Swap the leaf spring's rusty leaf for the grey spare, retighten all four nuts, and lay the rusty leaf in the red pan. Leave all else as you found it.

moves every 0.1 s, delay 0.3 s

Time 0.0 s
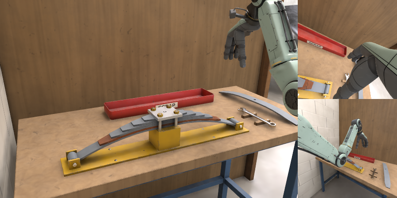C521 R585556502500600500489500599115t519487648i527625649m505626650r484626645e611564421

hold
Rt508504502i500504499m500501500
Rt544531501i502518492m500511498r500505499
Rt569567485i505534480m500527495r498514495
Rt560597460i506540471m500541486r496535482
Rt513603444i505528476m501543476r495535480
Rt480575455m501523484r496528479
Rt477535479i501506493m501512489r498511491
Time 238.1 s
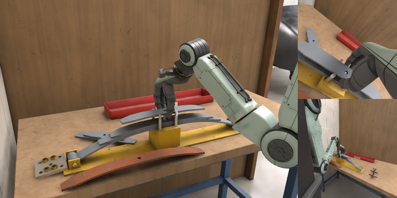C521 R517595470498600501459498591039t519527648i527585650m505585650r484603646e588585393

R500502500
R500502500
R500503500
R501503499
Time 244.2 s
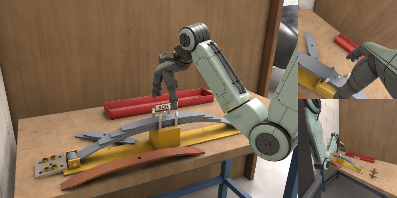C521 R516581470498600502459498591106t520493649i531616651m508621650r487548580e579582401

R451511507501517499500t500505500i500496500m500495500
R451514507501517499500t500505500i500496500m500495500
R453517507501516499500t499500500i500501500m500499500
R458523506501514499500t500507500i500497500m500496500r500500499
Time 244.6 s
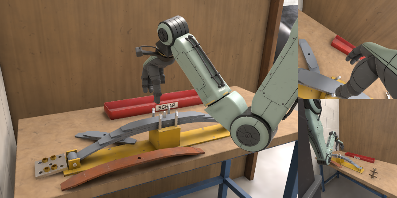C521 R500581472500600502479498598082t520506649i531607650m508607650r487548580e564578406

R462529505501513500500t500501500i500499500m500499500r500500501
R466530505500512500500i500500499r500500501
R470529505500511500500t500499500i500498500m500499500
R472529505501510501500m500499500
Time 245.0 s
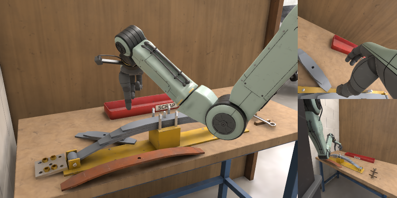C521 R481590475503600502502498600075t519510649i531605650m508604650r487549579e550571408

R474529504501509501500
R477529504500508500500
R481530503500507500500
R488527502500504501500
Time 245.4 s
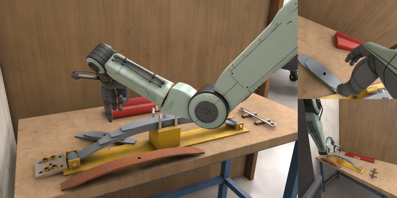C521 R467602477504600502519497598074t519510649i531603650m508603650r487549580e539563410

R495522501500502501500
R500513501
hold
hold
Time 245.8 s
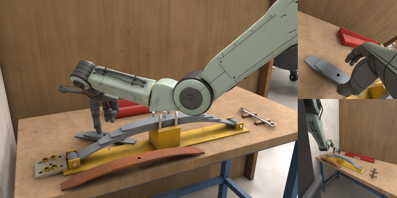C521 R460614478504600502528497596074t519510649i531602650m508603650r487549580e532557412

hold
R500506500t500501500i500499500m500498500
R500512500499500500500t500504500i500496500m500495500
R500516501m500495500
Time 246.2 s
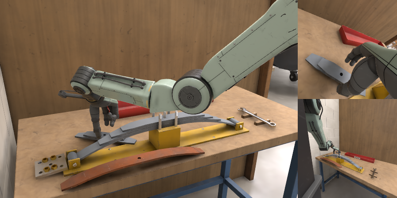C521 R460616478504600502528497596074t519510649i531602650m508603650r487549580e532557412

R501518501t500504500i500496500m500495500
R500516500t500504500i500495500m500495500
R500512500t500504500i500495500m500495500
R500506500t500504500i500495500m500495500r500500499
